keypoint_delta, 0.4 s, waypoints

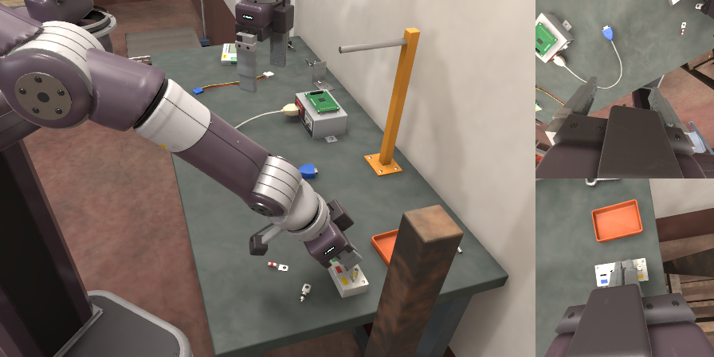R 131 556 473, 56 81 17, 30 0 -95, 7. L -6 352 706, 0 100 0, -48 0 -88, 94. Camera 606, 0 64 77, 100 0 0

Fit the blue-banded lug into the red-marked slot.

R500503500503500494499501507 L500500500500500500500500500
